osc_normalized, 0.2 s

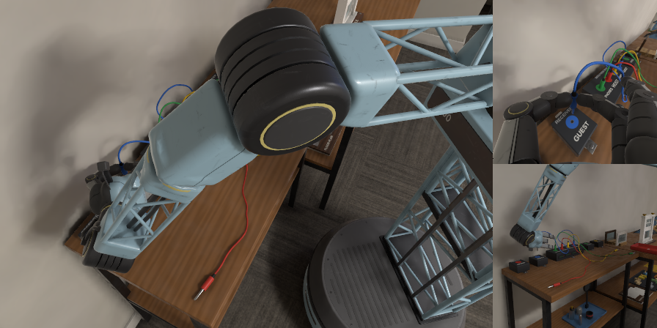R 831 -235 135, 1 -93 -36, -100 -1 0, 5, tips 0 -17 159, 30 91 178, 0 12 162, -30 91 178. Base. Camera 641 334 856, -12 -58 -81, -98 21 0

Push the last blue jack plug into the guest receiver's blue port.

[0.000, 0.000, 0.000, 0.000, 0.000, 0.000, 1.00, 0.000, 0.000, 0.000, 0.000, 0.006, -0.010, 0.000, 0.000, 0.000, 0.000, 0.008, -0.006, 0.000, 0.000, 0.000]
